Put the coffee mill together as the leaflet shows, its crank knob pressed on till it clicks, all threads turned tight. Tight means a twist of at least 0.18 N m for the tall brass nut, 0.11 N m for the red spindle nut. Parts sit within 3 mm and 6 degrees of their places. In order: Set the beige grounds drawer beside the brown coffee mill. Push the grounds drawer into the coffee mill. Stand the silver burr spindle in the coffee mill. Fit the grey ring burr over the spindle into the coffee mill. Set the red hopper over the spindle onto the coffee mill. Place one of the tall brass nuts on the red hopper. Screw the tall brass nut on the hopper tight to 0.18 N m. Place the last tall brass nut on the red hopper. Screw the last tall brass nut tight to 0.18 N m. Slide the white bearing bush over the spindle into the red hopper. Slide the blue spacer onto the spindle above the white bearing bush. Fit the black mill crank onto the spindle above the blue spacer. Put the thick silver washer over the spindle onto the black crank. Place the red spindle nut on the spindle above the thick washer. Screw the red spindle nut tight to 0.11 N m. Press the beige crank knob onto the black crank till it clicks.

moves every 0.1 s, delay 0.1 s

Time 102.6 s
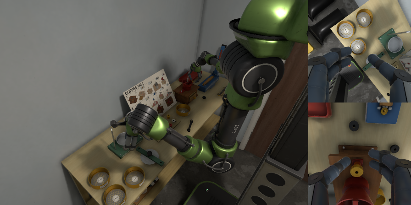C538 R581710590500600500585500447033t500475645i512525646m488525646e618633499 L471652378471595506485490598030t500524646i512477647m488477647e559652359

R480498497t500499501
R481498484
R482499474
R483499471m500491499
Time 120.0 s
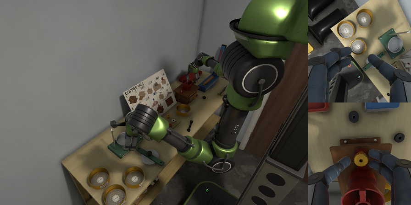C538 R576710586500600500580500440033t500475645i512525647m488525647e616636494 L471652377471595506485490598030t500524646i512477647m488477647e559652359

R500499499500479500500
R500498499501479500500
R500499499500479500500
R501499499500479500500
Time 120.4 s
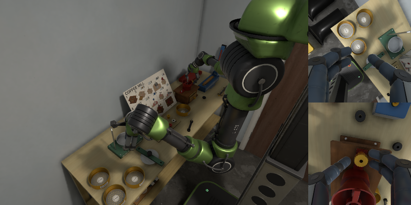C538 R576710585500600500592500461033t500475645i512525646m488525647e616633498 L471652377471595506485490598030t500524646i512477647m488477647e559652359

R501498499500480500500
R501499498500482500500
R500498499500487500500
hold
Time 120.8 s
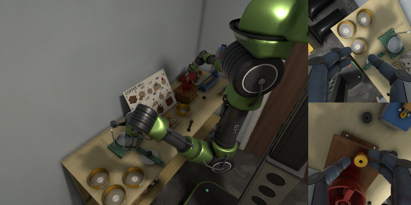C538 R577710585500600500599500485033t500475645i512525646m488525647e616630502 L471652377471595506485490598030t500524646i512477647m488477647e559652359

hold
hold
hold
Rt500508500i500492500m500491500
Rt500512500i500489500m500488500
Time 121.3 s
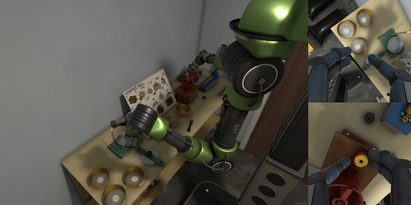C538 R576710585500600500600500491033t500475645i512525646m488525647e615628504 L471652377471595506485490598030t500524646i512477647m488477647e559652359

Rt500512500i500488500m500488500
Rt500502499i500499499m500498499
Rt500511494i500492496m500490495
Rt500518489i500487493m500484492
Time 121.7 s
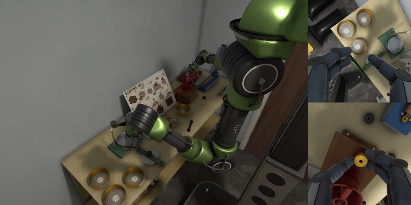C538 R576710585500600500600500490019t500482646i512518647m488518647e615628504 L471652377471595506485490598030t500524646i512477647m488477647e559652359

Ri500486494
Rt500519491i500485494m500482493
Rt500519492i500485495
hold
R500498498500502501500
R500498498500507501500
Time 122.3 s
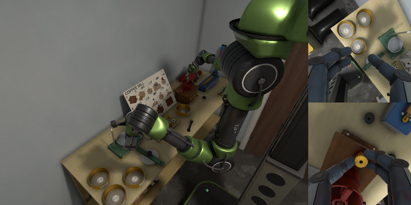C538 R576710586500600500600500491015t500484644i512516645m488517646e615628504 L471652378471595505485490598030t500524646i512477647m488477647e559652359

R500498498500512500500
R500498498500515500500t500520491i500484494m500481493
R500498499500516500500t500523489i500482493m500479492
R500498499500516501500t500526487i500480491m500476490
